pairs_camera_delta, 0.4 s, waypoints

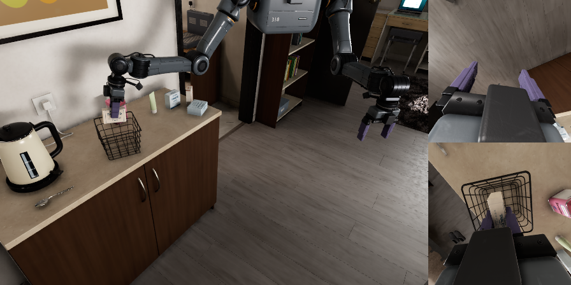R -416 -122 1165, -25 85 46, -44 -52 73, 28. L 614 -28 1084, -2 81 59, -98 9 -16, 94. Base. Camera 776, 2 -81 -59

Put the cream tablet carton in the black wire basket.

R: position x=-1 y=+61 z=+43 rotation rx=+4.2 ry=+3.5 rz=-4.6 grip=-10 | L: position x=+0 y=+0 z=+0 | base forward=+0 left=+0 turn_left=+0.0
